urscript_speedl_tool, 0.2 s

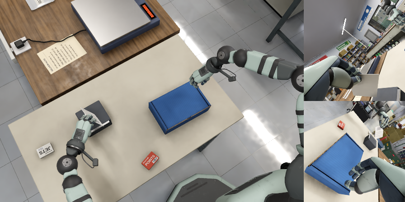R 237 1067 512, 10 99 4, -94 10 -34, 13, tips 13 27 104, 18 52 105, 3 53 105, -10 54 102. L -206 1017 322, 18 74 65, -19 67 -72, 0, tips 12 -36 103, 19 -43 105, 4 -44 104, -10 -41 102. Base. Camera 1210, 2 93 37, 100 -3 0

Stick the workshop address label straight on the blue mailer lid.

speedl(in_tool([0.000, 0.000, 0.000, 0.00, 0.00, 0.00]), a=5) # right
rq_move(212) # right
set_thumb([0.000, 0.000, 0.000]) # right
set_index([0.000, 0.000, 0.000]) # right
set_middle([0.000, 0.000, 0.000]) # right
set_ring([0.000, 0.000, 0.000]) # right
speedl(in_tool([0.000, 0.000, 0.000, 0.00, 0.00, 0.00]), a=5) # left
rq_move(255) # left
set_thumb([0.000, 0.000, 0.000]) # left
set_index([0.000, 0.000, 0.000]) # left
set_middle([0.000, 0.000, 0.000]) # left
set_ring([0.000, 0.000, 0.000]) # left
set_base([0.000, 0.000, 0.00])
